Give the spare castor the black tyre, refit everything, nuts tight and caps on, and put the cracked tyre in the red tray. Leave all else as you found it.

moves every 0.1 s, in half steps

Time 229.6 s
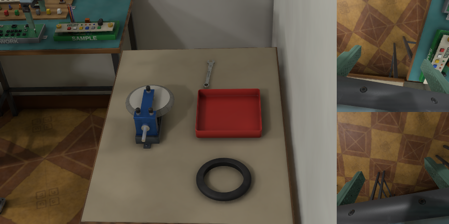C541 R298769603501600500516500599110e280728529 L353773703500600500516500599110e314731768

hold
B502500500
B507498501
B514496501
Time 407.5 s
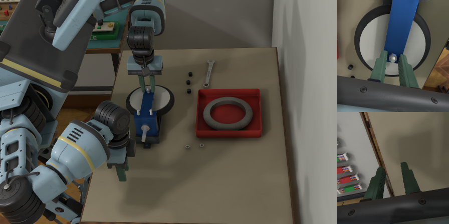C541 R448791516500600500508500600030e396749461 L460800620500600500400500498022e465742696

L500500500501386498500
L500500500500386500500
L500500500500384500500e496482502
L502500501500384500500
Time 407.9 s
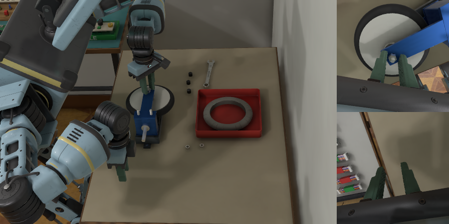C541 R448791516500600500508500600030e396749461 L460800620500600500437500422022e464738696

L500500500500384500500
L500500500500384500500
L499500502500386500500e495482496
L500500500500386500500
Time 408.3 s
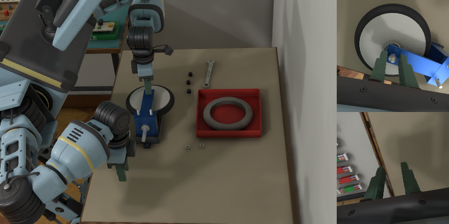C541 R448791516500600500508500600030e396749461 L460800620500600500520500402022e463735696

L500500500500402500478
L500500500502482501500e500494497
L500500500500570500500
L500500500500608500500
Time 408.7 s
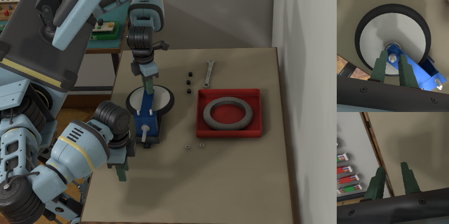C541 R448791516500600500508500600030e395749461 L460800620500600500534500406022e463734696

L500500500500614500500e504518501
L500500500500614500500
L500500500500616500500e503514503
L500500500500616500500
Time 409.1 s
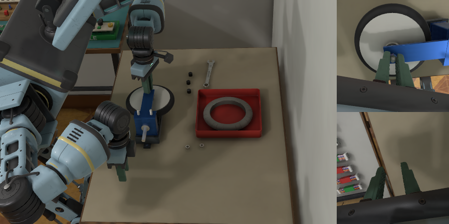C541 R448791516500600500508500600030e395749461 L460800620500600501450500414012e464738696

L500500500500616500500
L500500500500616500500e503514500
L500500500500616500500
L500500500500616500500e502508501
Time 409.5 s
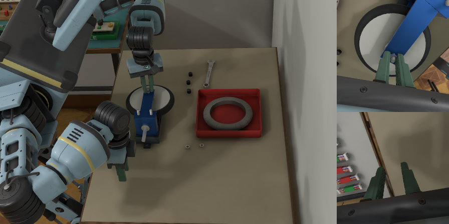C541 R448791516500600500508500600030e396750461 L460800620500600501401500484012e465741696

L500500500499616502500
L500500500499614502500
L500500500500614500500e503514503
L500500500500616500500
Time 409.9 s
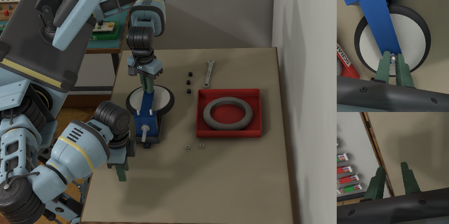C541 R448791516500600500508500600030e395749461 L459800620500600500425500566012e465744696

L500500500500616500500e502510501
L500500500500614500500
L501500498500616500500
L501500498500616500500e502508501
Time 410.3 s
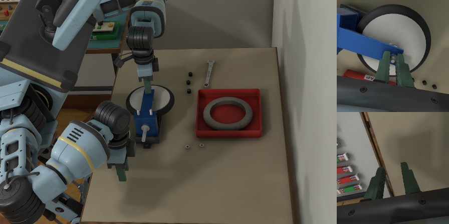C541 R448791516500600500508500600030e396749461 L459800620500600501503499600012e466747696

L501500498500616500500
L501500498500616500500
L501500498500616500500e501506498
L501500498500616500500
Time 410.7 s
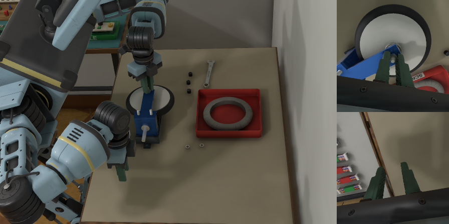C541 R448791516500600500508500600030e396749461 L460800620500600501579499562012e466749696

L501500498499608502500
L501500498499566502500
L501500498498524499500
hold
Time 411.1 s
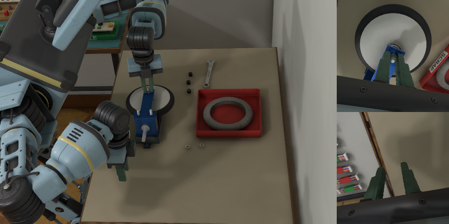C541 R448791516500600500508500600030e395749461 L460800620500600501599500514012e466751696

hold
L501500498500450500510
L501500498500402500500e499486502
L500500500500384500500
